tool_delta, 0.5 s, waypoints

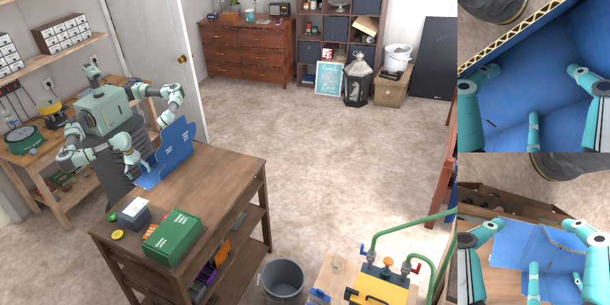R -665 1165 1474, 7 99 13, 69 -14 71, 100, tips 0 -59 147, 49 28 147, -50 29 147. L -488 1196 1630, 0 100 0, 57 0 82, 115, tips 0 65 147, 57 -32 146, -57 -33 146. Base. Camera 2053, -8 60 80, 99 13 0

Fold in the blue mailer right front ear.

R460519508505497560481t500510499i487493499m513492499 L501502509500500500501t500500500i500500500m499499500 B500500500
